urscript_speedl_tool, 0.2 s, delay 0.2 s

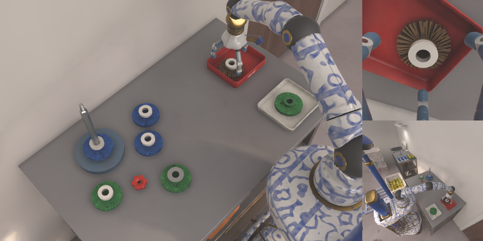R 155 1165 1031, 0 100 0, -71 0 -70, 122, tips 0 -69 147, 60 34 147, -60 35 146. Base. Camera 1232, -3 84 54, 100 3 0

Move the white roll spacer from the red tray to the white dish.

speedl(in_tool([-0.001, 0.001, 0.016, 0.00, 0.00, 0.00]), a=5)
rq_move(59)
set_thumb([0.000, 0.040, -0.001])
set_index([-0.036, -0.024, -0.003])
set_middle([0.040, -0.023, 0.000])
set_base([0.000, 0.000, 0.00])
